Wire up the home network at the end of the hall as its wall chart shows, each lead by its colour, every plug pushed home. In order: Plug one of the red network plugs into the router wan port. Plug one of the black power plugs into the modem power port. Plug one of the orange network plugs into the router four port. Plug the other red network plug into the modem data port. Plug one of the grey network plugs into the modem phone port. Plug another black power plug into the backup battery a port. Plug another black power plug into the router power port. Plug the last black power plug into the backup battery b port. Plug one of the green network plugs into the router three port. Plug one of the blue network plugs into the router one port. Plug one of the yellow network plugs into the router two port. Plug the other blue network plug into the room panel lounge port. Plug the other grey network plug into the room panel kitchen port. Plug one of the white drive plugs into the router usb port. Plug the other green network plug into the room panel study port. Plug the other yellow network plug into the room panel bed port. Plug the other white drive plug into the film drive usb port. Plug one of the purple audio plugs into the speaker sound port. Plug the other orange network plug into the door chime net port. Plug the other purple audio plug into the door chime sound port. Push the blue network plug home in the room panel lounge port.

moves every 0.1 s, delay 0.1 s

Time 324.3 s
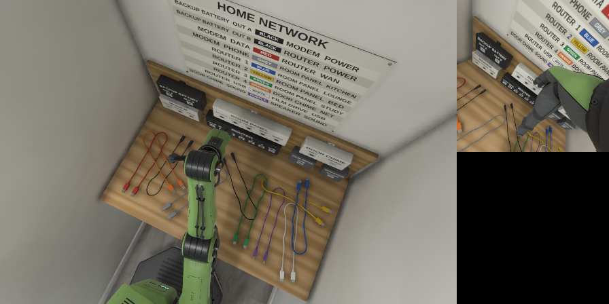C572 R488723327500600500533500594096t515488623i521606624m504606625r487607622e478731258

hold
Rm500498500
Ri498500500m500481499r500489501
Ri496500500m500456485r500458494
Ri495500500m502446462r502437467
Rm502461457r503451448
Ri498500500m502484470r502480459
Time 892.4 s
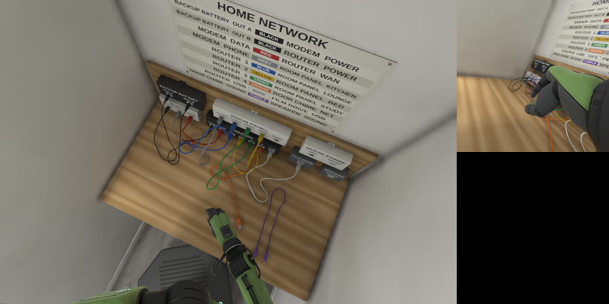C572 R480777283459580544480445581011t515529624i515566626m506543574r490541566e533717185

R500473499e503475502
R501476499e500477500
R501482500e496480498
R501490500e496488498
hold
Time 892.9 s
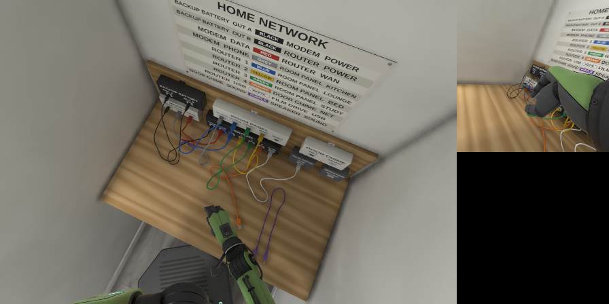C572 R480766283459580543479445581011t515529624i515566626m506543574r490541566e533707185

hold
hold
hold
R504507500495503499500t499502500i500497500
R510516501489507498500t500504499i501495499
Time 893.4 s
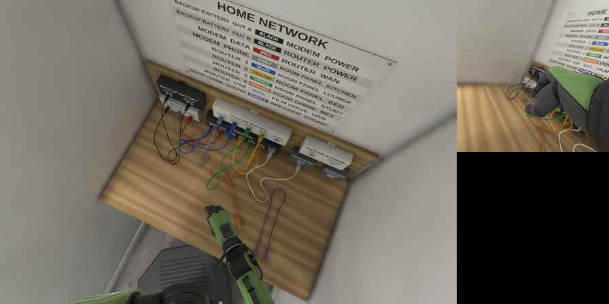C572 R481765283459580543480446582010t515529624i515566626m506543574r490541566e533706185

R517525502484512496500t501511497i502488497m500500498r500500498
R524530502480516494500t500501500i500499500m500500501r500499500
R530532501477519493500t499497501i499503501m500500501
R533532499477521492500
R534530495478523492500r500500501
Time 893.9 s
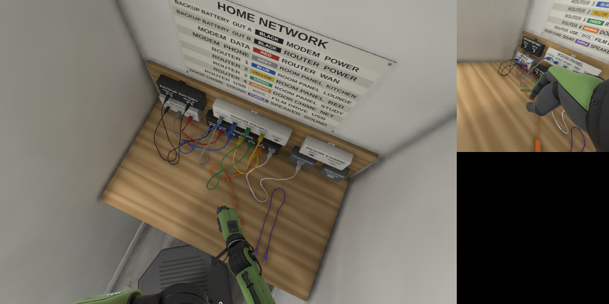C572 R492779283474593525498474596004t515533624i516560625m506543574r490540565e532708187

R535526492479524492500t500499500
R535522490480525492500i500501500
R535519488481526492500
R534515486482526492500
R533512484483527491500
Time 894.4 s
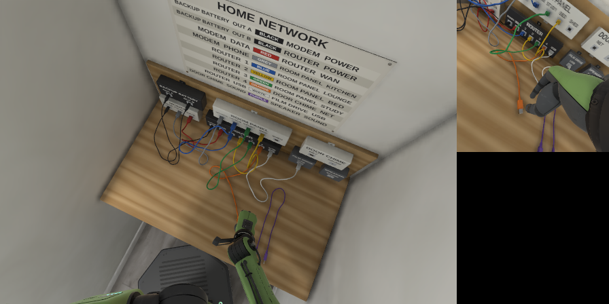C572 R513793276492599492544511589007t515531624i516562625m506543575r490540566e530714194

R531509483484527491500
R529506483485528491500
R526503482486528490500
R524501482487529490500
R521500483488529489500
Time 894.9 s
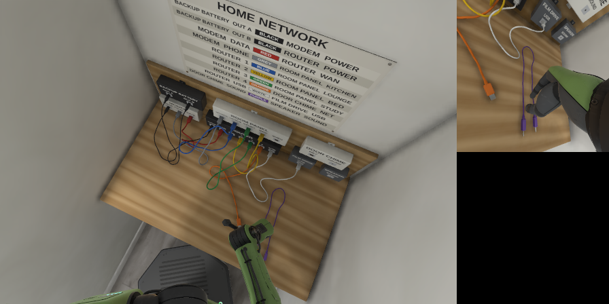C572 R527797267497595470580520556007t515531624i516562625m506543575r490540566e527719200

R518499485489529489500
R515498487489529489500
R512498489490528488500
R509502491489528489500
R506507492488525491500
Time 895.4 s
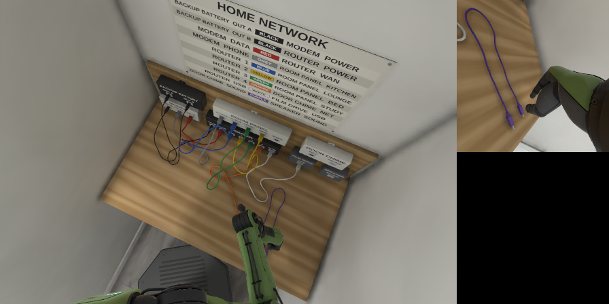C572 R535797258494588452600506498007t515531624i516562625m506543575r490540566e521726214

R502513493486518496500
R500517494486512501500
R499517494488507503500
R498514494492505503500
R499508496496502502500
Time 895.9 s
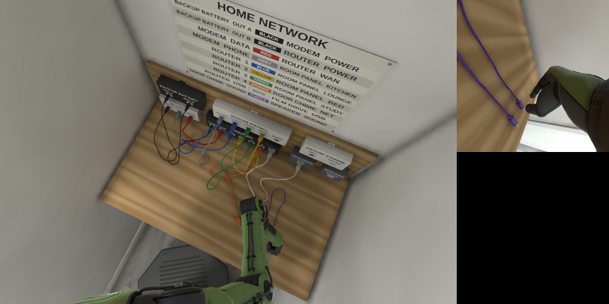C572 R535803254483576437596498472007t515531624i516562625m506543575r490540566e515730227

hold
hold
hold
hold
hold
hold
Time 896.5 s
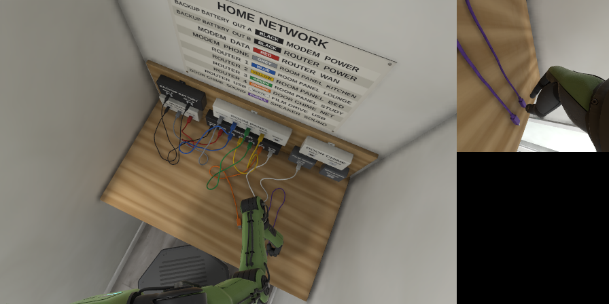C572 R535805253480573435596499471007t515531624i516562625m506543575r490540566e513730229

R501500500
hold
hold
hold
R498506498503499500500
R496513496505498501500
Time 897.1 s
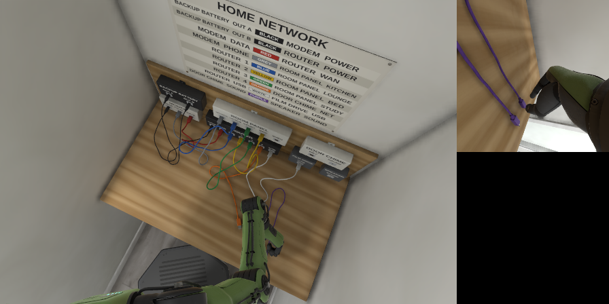C572 R535806253481573435596499471007t515531624i516562625m506543575r490540566e513730229

R496513495
R498510496502500500500
R500507498501501500500
R500505498
hold
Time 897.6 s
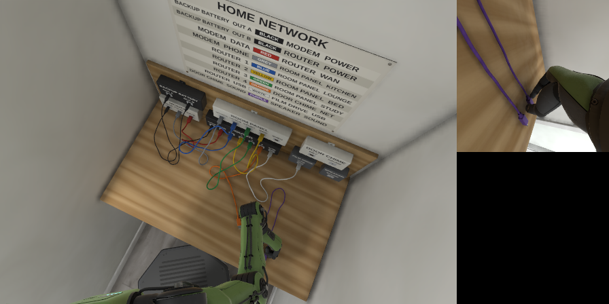C572 R534811251480576438596502471007t515531624i515562625m506543575r490540566e512731227

R499501499
Rt500504500i500496500
Rt500505500i500495500
Ri501495500
Rt500504500i501493500
R499502500t500504500i501493499
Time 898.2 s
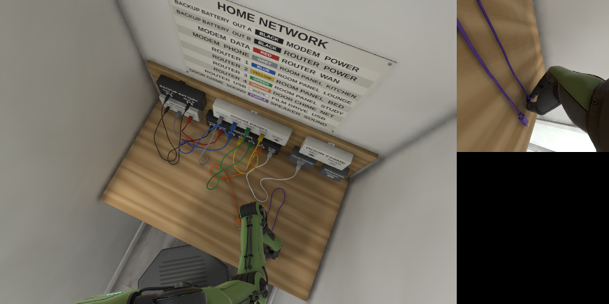C572 R534811251480576438596501471002t515535624i515560626m506543574r490540566e512731227

Rt500501500i501495499
Rt501511496i502486495m500500498r500500498
Rt503522491i505476489m500500497r500500497
Rt504528487i506469484m500500497r500500497
Rm500500497r500500497
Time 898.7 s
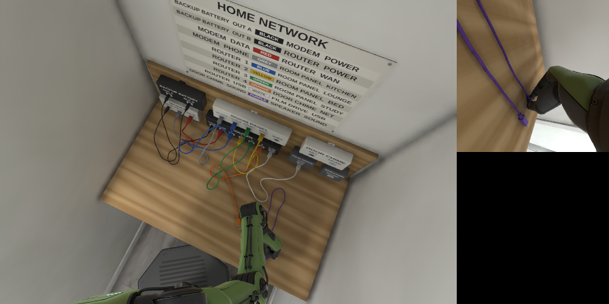C572 R535811251480576438596501471000t515538624i516557626m506543572r490540564e512731227

Rt504527487m500500497r500500497
Rm500500497r500500497
Ri506469485m500500497r500500497
R499501501
R499494502500499500500m500500497r500501497
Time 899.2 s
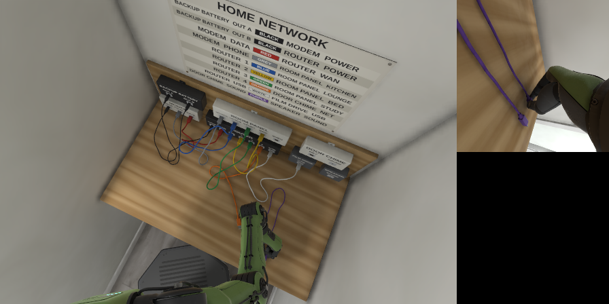C572 R535811251480576438596501471000t515538624i516557626m506544568r490540559e512731227

R499485505500498500500
R502475508503496498500t503524490i505473487m500500497
R508469510505494497500t502516494i503480492m500500497r500501499
R525471512499493497500t502514495i503483493m500501498
R543475511492493499500t503517494i504480492m500501498r500501499
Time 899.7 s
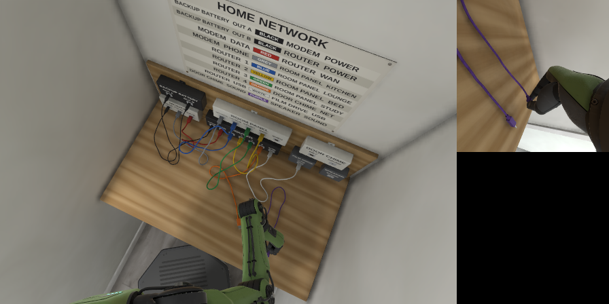C572 R539799255489578439598498480000t515537624i516557626m506544563r490542556e519728223

R546472503490486501500t502516495i503482493r500501499
R540467492490478503500t502515495i501484494r500501499
R529466479488474505500t504518494i500481492
R519469472485474507500t505521492i503478491
R514475469481475508500t505524490i502475488
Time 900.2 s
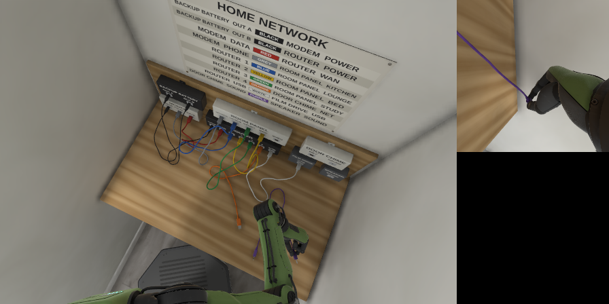C572 R558784251508565425599503513000t514537624i520557626m506545562r490543555e531720219

R513480470479477509500t504516494i500482492
R513485472478478509500t505513495i501485494
R513489474478479510500
R512492477480482509500i501486495
R510495482484486508500t502514495
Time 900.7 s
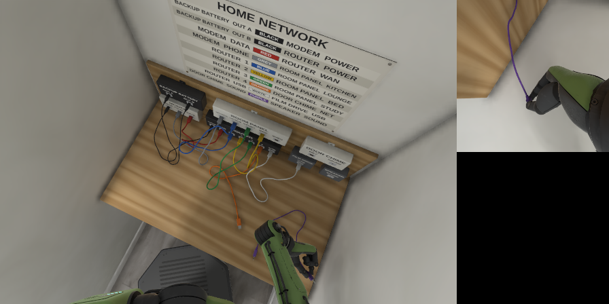C572 R567774234536535413582533547000t517536624i516557626m506545562r490543555e542706205

R505498490490492505500
hold
hold
hold
hold
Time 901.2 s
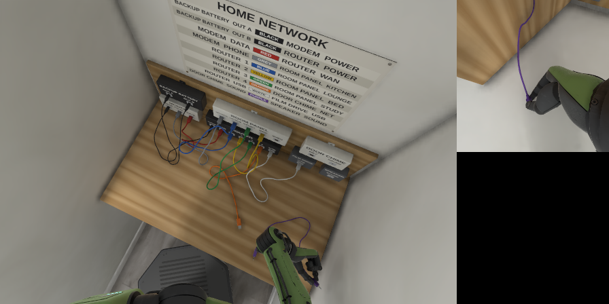C572 R568773232541529413577541549000t517536624i516557626m506545562r490543555e543705203

hold
R499500500
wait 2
Rt500514495
hold
R500502500
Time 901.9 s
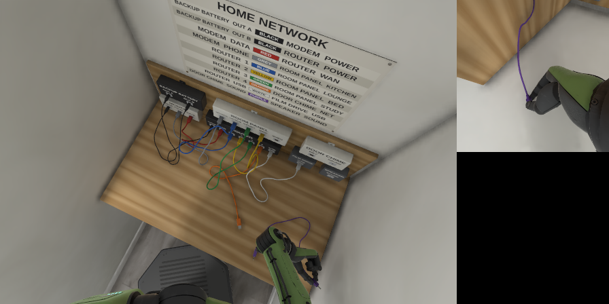C572 R568773232541529413577541549000t517536624i516557626m506545562r490543555e543705203

R500509500e500508499
R500517500e500517499
R499524500e500522499
R499525500e499523500
R499522500e500522500
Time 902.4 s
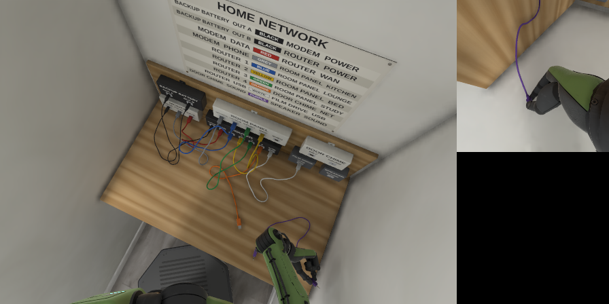C572 R568780232540529413577541549000t516537624i516557626m506545562r490543555e542711203

R499516500e501517500
hold
hold
hold
hold
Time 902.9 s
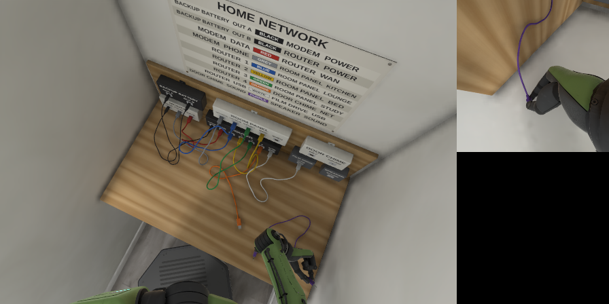C572 R568786232540529413577541549000t516537624i516557626m506545562r490543555e543718203

hold
Rt500513496i503485494 B503500505
B511500518
R500500502 B521501535
B530501551
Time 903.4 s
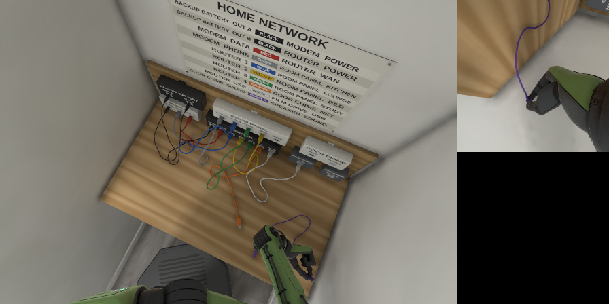C572 R566786241545529415574541553000t515536624i517556626m506545562r490543555e541718213

B537502562
R498499503t502515495i501487495 B541503568
R498499501500499500500 B541503569
B538502561
B532502551
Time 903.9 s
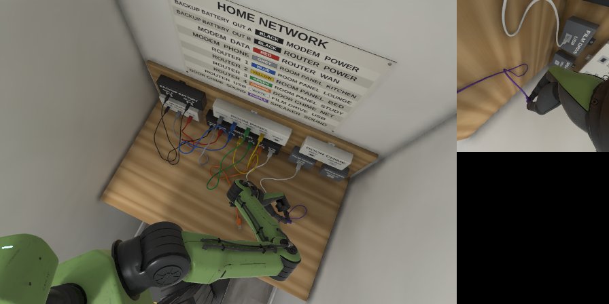C572 R548786287562529427561541568000t514536624i516556626m506545562r490543555e533718248

R501500498 B523501538
B513501521
R502500497
R502500496501500500500t503515495
hold
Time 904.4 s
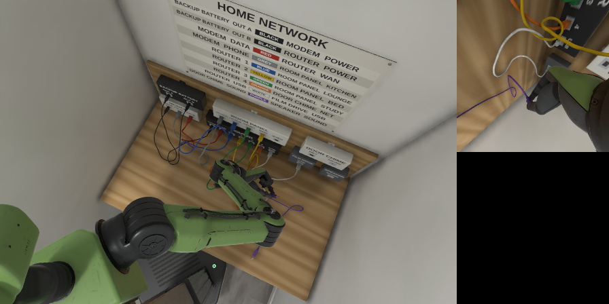C572 R538786305569529433554541574000t514536624i516556626m506545562r490543555e524718269

hold
hold
hold
R510498496496498498500
R523497492492495497500
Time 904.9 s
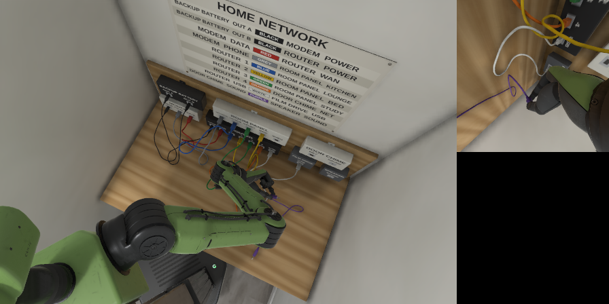C572 R539786304570527434554542573000t514536624i516556626m506545562r490543555e525717269

R534497489488492496500
R543497488484489497500
R550497488480485498500t504517494i502486495
R554498488478483499500
R553499491478482501500t504519493i503482493m500500501
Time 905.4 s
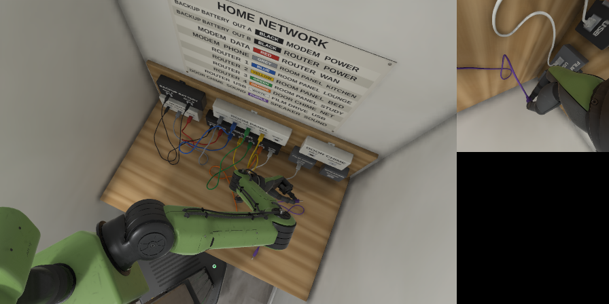C572 R561784299583507444542559569000t515536624i516557626m506545562r490543555e530710268

R550500495477480503500t504521491i504479491
R543503499478479506500t504524490i505476489
R538505503479478508500t504526488i505473487
R531508506481478509500t504529487i506471485
R525511507482478511500
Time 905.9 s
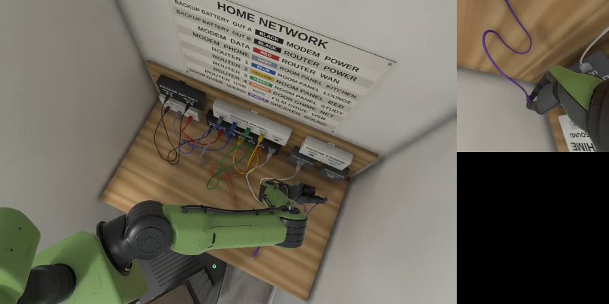C572 R587785300598499482509588547000t516537624i516557626m506545563r490543555e536697268

R517514509484478513500
R511515510485477514500
R504516512487476515500
R499516513490477517500
R498512516496483519500
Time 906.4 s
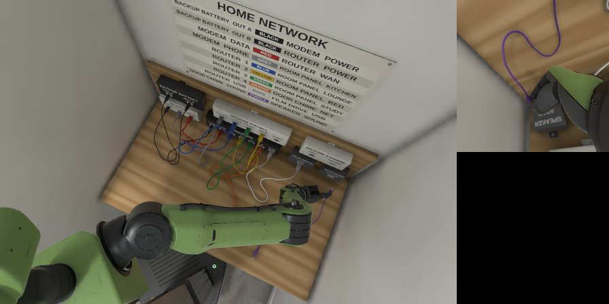C572 R592794307596521518475595521000t515537624i516557626m506545563r490543555e537693269

R500508518502489519500
R502504516504495517500
R502501512504499514500t503522491i504478490m500500499
R502499508504501510500t502513495i502486495
R501499506503501507500
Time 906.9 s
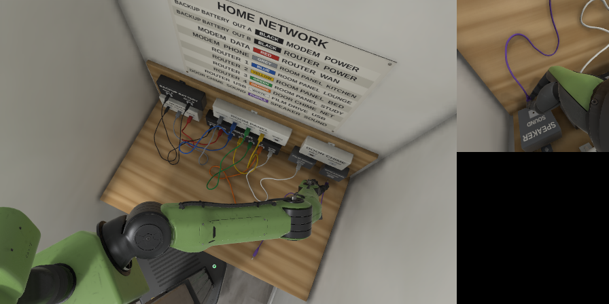C572 R592797315582548532445581519000t515537624i516557626m506545562r490543555e538691273

R500499503502501504500
hold
hold
hold
hold
R504500501501497502500
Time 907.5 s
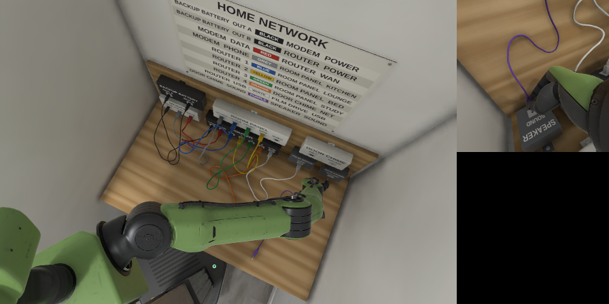C572 R592797316581550531442579521000t515537624i516557626m506545562r490543555e537691273

R507501502502496503500
R506501501502497502500
hold
hold
hold
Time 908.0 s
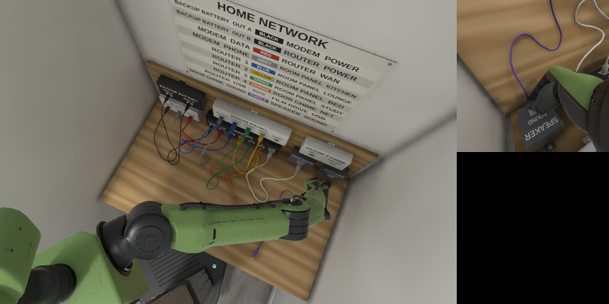C572 R594798317578552536439577520000t515537624i516557626m506545562r490543555e537694272

R500498502501500502500
R501498503501500503500
R502498503502499503500
R502500504502498502500
R502500504502498501500
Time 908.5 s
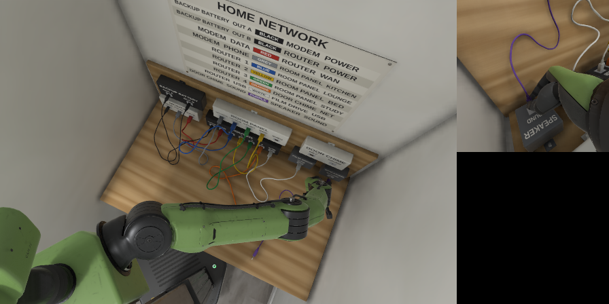C572 R595797318575554538436574521000t516537624i516557626m506545562r490543555e536695272

R502500504502499500500
R502500502502499500500t501515495i503484494
Rt501518494i503481493m500500501
R501500502t501521492i504478491
Rt502523491i505475489
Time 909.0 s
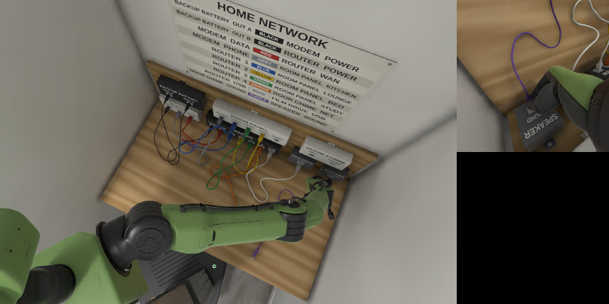C572 R595798319574554540435573522000t517538624i516557626m507545563r490543555e536697272

Rt502525489i506472487
R501499503t503534482i508464479r500500501
R504498504501499499500t503535481i508462478
R505498505t503535481i508462477
R505499505501499498500
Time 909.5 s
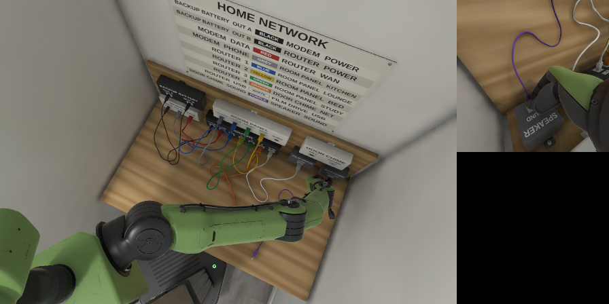C572 R596797319574553542435573522000t516538624i516557626m507545563r490543556e535698272

R504499506501498498500
R503499506501499498500
hold
R503499505
hold
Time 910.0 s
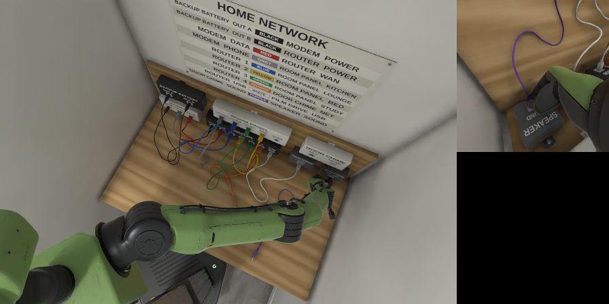C572 R596797320574551543436574522000t516539623i516557626m507545563r490543556e535699272

R503498505
R504498507501499499500
R505498508
R505498509501499498500
R505498509501499498500
hold
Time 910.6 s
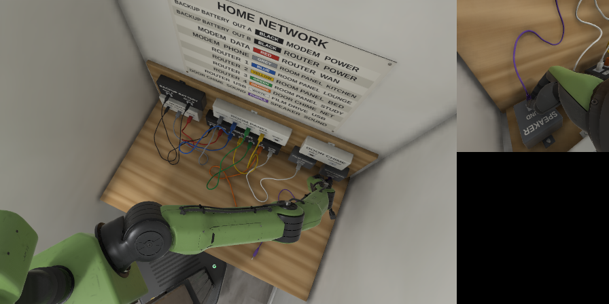C572 R597797321574550544437574522000t516539623i517558626m507545563r490543556e534700272

R504498506
hold
hold
R504498505t501518493i503478491
R503499505t499500500i500499500
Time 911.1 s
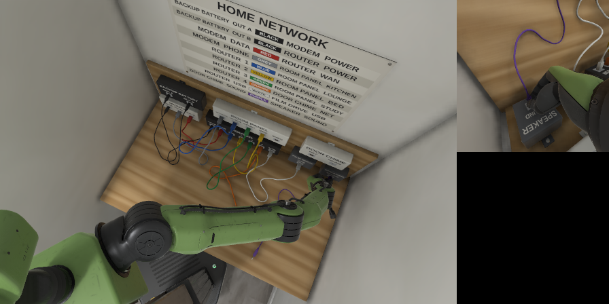C572 R597797321574550545437574522000t517539623i518558626m507545563r490543556e534700272

R503499504t500499500i499501500
R503499503500500500500t499497500i497502500
Rt499497500i499502499
Rt499494500i499504499m500500502r500499502
Ri499503498m500500504r500499505
